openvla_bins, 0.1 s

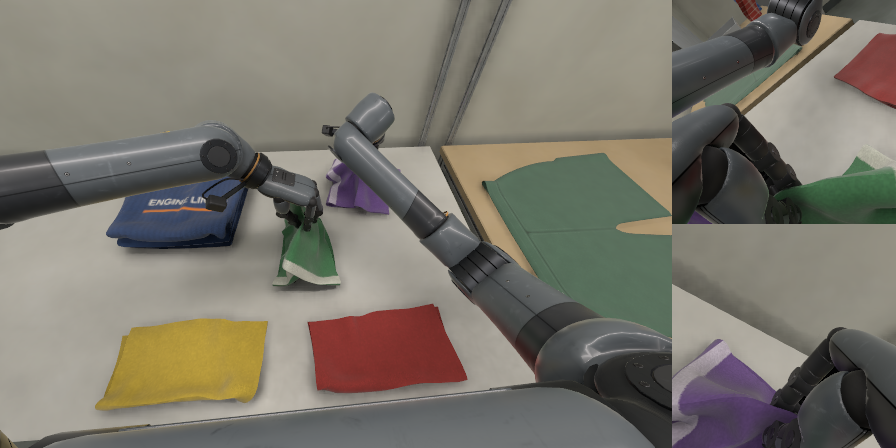R 71 -175 704, 0 59 81, 19 -79 58, 2, tips 17 30 123, 24 49 124, 6 49 125, -13 48 121. L -65 -1 531, 11 62 78, -99 9 7, 3, tips 13 -31 123, 24 -49 124, 6 -51 125, -13 -49 121. Base. Head -5 52. Camera 1364, 0 -61 -79

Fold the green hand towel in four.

128 128 128 128 128 128 0 128 128 128 128 128 128 128 128 128 128 128 128 129 126 124 128 130 126 0 128 128 128 128 128 128 128 128 128 128 128 128 128 128 128 128 128
